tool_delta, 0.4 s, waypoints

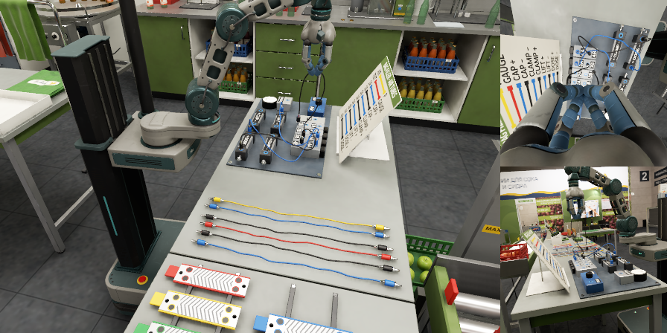R 212 418 1127, 1 100 1, -62 0 78, 4, tips 0 -12 159, 11 0 159, 0 12 159, -10 0 160. Base. Camera 1584, 0 59 81, 100 1 0

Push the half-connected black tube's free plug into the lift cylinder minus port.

R607423530500502482496t500515492i482500490m500481489r520500488 B500500500
